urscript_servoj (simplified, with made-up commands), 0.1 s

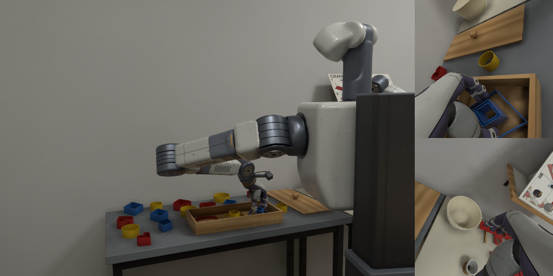R joints 76 55 -44 109 -115 99 -139, 556 -285 1141, 0 0 -100, 100 0 0, 96, tips 15 -12 123, 21 106 124, 4 106 125, -13 107 122, -28 104 102. L joints 62 60 -86 119 51 -46 29, 478 172 841, 0 0 -100, -78 63 0, 50, tips 15 -13 124, 24 -79 126, 7 -79 126, -10 -41 57, -22 -41 51. Torso joints 688. Base. Camera -766 445 1281, 99 -5 -11, -6 -100 -3
right: servoj([1.3242, 0.9521, -0.7683, 1.9027, -2.0140, 1.7287, -2.4281])
right: rq_move(0)
right: set_thumb([0.015, -0.012, 0.123])
right: set_index([0.021, 0.106, 0.124])
right: set_middle([0.004, 0.106, 0.125])
right: set_ring([-0.013, 0.107, 0.122])
right: set_little([-0.028, 0.104, 0.102])
left: servoj([1.0829, 1.0534, -1.4937, 2.0764, 0.8822, -0.8010, 0.5143])
left: rq_move(121)
left: set_thumb([0.015, -0.013, 0.124])
left: set_index([0.024, -0.079, 0.126])
left: set_middle([0.007, -0.079, 0.126])
left: set_ring([-0.010, -0.041, 0.057])
left: set_little([-0.022, -0.041, 0.051])
set_torso([0.688])
set_base([0.000, 0.000, 0.0000])

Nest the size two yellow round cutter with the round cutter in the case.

left: servoj([1.1008, 1.0609, -1.4839, 2.0925, 0.9057, -0.8200, 0.5093])
left: rq_move(68)
left: set_thumb([0.015, -0.005, 0.124])
left: set_index([0.024, -0.089, 0.125])
left: set_middle([0.007, -0.090, 0.125])
left: set_ring([-0.010, -0.041, 0.062])
left: set_little([-0.021, -0.040, 0.054])
set_base([0.000, 0.000, -0.0001])
